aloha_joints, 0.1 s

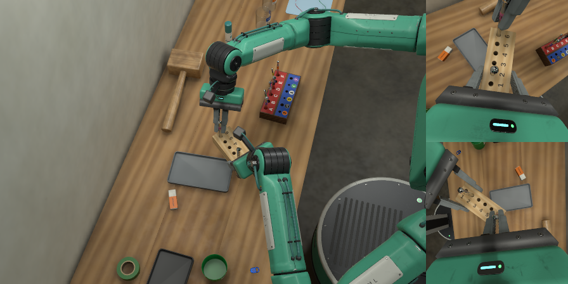R joints 75 7 -59 76 80 -92 148, 645 93 197, -4 42 -91, 100 8 -1, 8. L joints 62 50 -61 123 62 -72 -153, 570 145 149, 45 -38 -81, -64 -77 0, 60. Torso joints 587. Camera 409 748 1311, 19 -47 -86, -96 -29 -5
[1.081, 0.875, -1.068, 2.149, 1.082, -1.260, -2.664, 0.54, 1.301, 0.121, -1.023, 1.319, 1.402, -1.613, 2.578, 0.07, 0.587]

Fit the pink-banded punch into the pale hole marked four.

[1.081, 0.877, -1.067, 2.150, 1.086, -1.258, -2.668, 0.45, 1.325, 0.116, -1.008, 1.318, 1.412, -1.634, 2.590, 0.00, 0.587]
